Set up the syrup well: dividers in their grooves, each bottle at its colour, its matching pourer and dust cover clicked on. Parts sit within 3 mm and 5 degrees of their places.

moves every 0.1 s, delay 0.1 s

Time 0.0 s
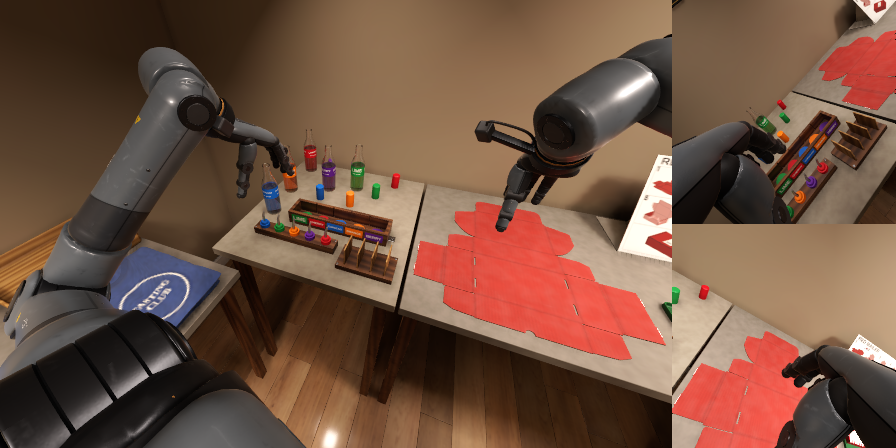C539 R579567349500600500561500579096t517487622i529606624m506607625r482607621e606530250 L464567370500600499439499421096t517513622i529394623m506393625r482393621e402579305 E538540

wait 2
Lr501511502
Lr504542495
Lr505563468
Lr503550450
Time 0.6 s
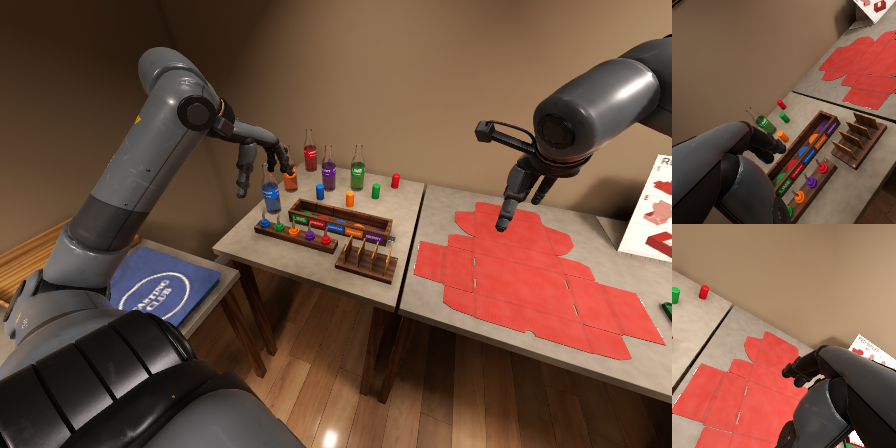C539 R579567349500600500561500579096t517487622i529606624m506607625r482607621e606530250 L464567370500600499439499421096t517513622i529394623m506393625r485424620e402579305 E538540

Lr501522458
hold
Lr500501493
Lr500499495
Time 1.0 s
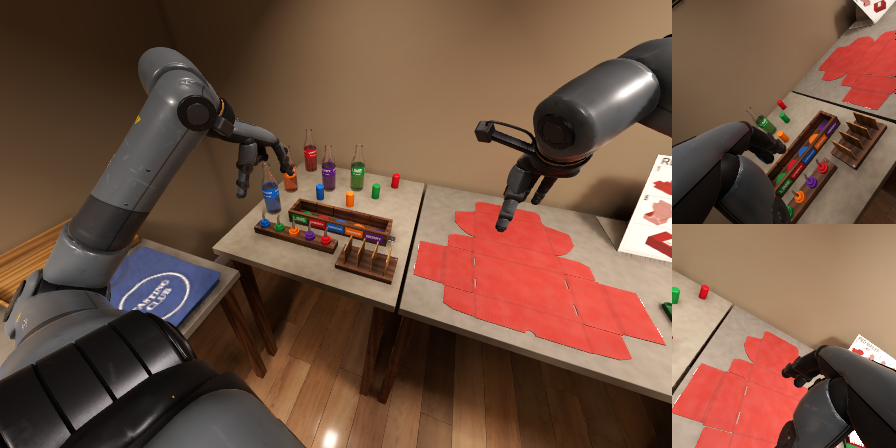C539 R579567349500600500561500579096t517487622i529606624m506607625r482607621e606530250 L464567370500600499439499421096t517513622i529394623m506393625r487461571e402579305 E538540

hold
Rr501490501
Rr504458495
Rr505437468
